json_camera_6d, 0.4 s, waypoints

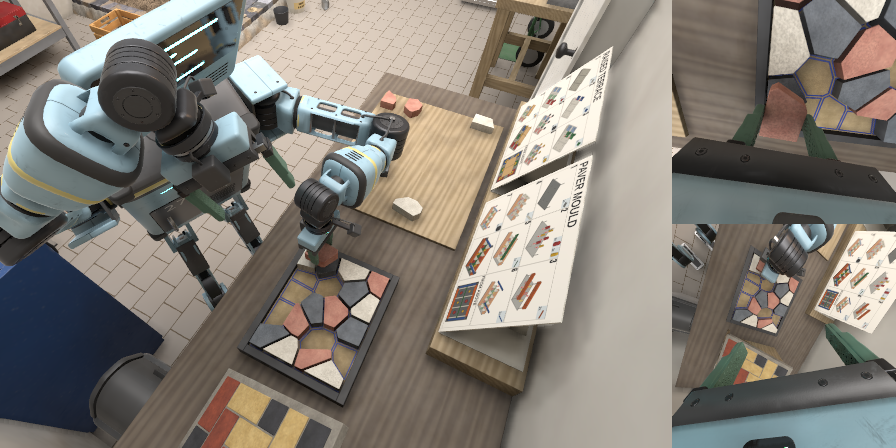R -123 -42 550, 37 48 79, 90 -40 -18, 110. L -36 67 944, 2 56 83, -52 71 -47, 53. Base. Camera 927, -1 -56 -83
{"right": {"position": [-0.123, -0.042, 0.550], "rotation": [-0.227, -0.780, 0.583, 0.899, -0.398, -0.183], "gripper": 0.110}, "left": {"position": [-0.036, 0.067, 0.944], "rotation": [0.856, 0.420, -0.300, -0.516, 0.714, -0.473], "gripper": 0.053}, "base": [0.000, 0.000, 0.000]}

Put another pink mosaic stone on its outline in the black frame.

{"right": {"position": [-0.124, -0.042, 0.550], "rotation": [-0.227, -0.780, 0.583, 0.899, -0.398, -0.184], "gripper": 0.110}, "left": {"position": [-0.094, 0.131, 0.910], "rotation": [0.885, 0.377, -0.275, -0.466, 0.735, -0.492], "gripper": 0.044}, "base": [0.000, 0.000, 0.000]}
